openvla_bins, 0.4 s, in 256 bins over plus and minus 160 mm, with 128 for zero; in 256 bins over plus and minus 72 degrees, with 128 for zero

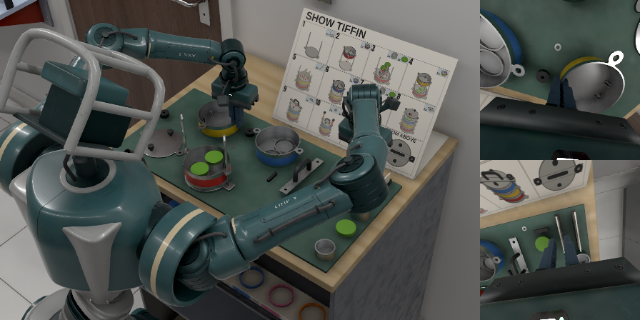R 289 7 1574, 15 64 76, 77 40 -49, 16. L -7 -99 1780, 6 73 68, -86 -31 41, 3. Base. Camera 1177, -6 -73 -68

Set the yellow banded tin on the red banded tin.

128 128 128 128 128 128 36 126 114 112 128 126 126 1 128 128 128
